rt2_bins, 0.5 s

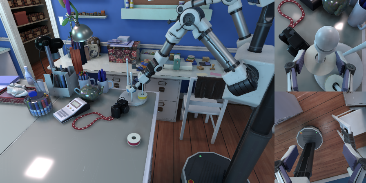R 564 -248 322, 0 0 -100, 0 -100 0, 96. L 648 317 134, 60 38 -71, 54 -84 0, 66. Camera 120 1090 684, 45 -72 -53, -85 -53 -1

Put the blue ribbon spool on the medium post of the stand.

0 128 128 128 128 128 128 0 128 128 72 128 128 128 100
